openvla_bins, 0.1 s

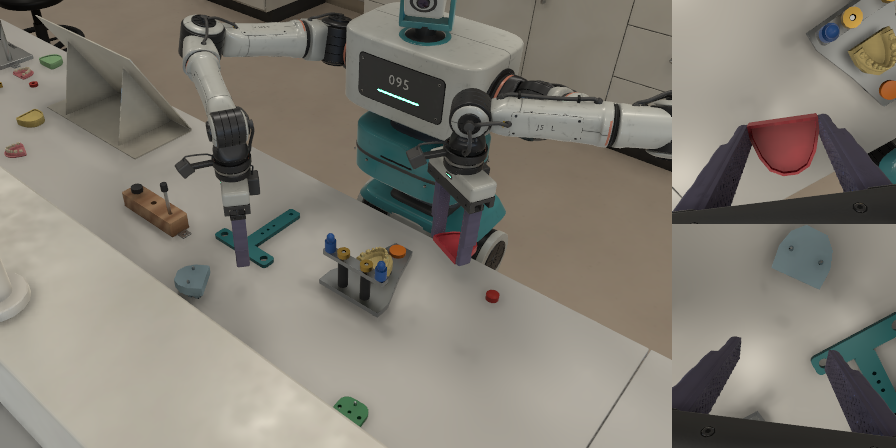R -185 38 1307, 0 78 62, -18 -61 77, 90. L 201 35 1178, -1 78 62, -42 -57 71, 71. Base. Camera 966, 1 -78 -62

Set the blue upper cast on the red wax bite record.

109 133 129 128 138 136 180 128 128 128 128 128 128 136 128 128 128
